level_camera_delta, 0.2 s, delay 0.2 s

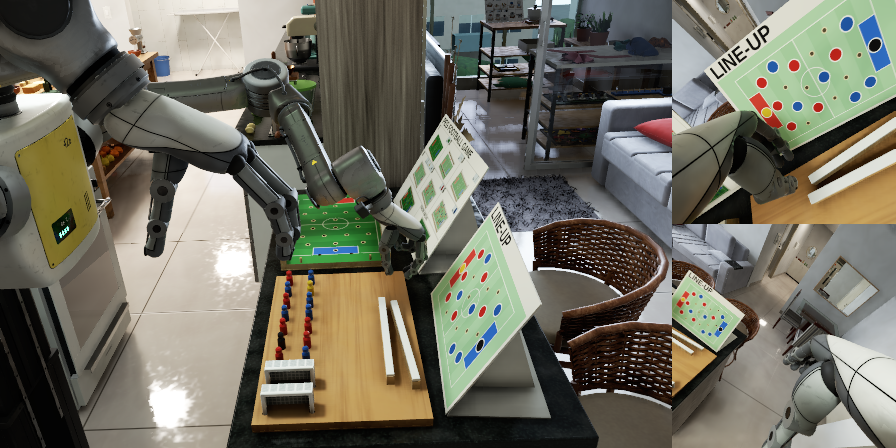R -120 247 469, 0 100 0, 100 0 0, 104, tips 9 -10 133, 25 112 135, 7 113 135, -11 113 131. L 101 618 1001, -14 99 -1, -99 -14 -6, 21, tips 15 -32 134, 26 -69 135, 7 -69 135, -11 -43 71. Base. Camera 730, -2 45 89, 100 5 0

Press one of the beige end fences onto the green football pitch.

R500500500 L500506405499499505500t500500500i500500500r500500499 B500500500
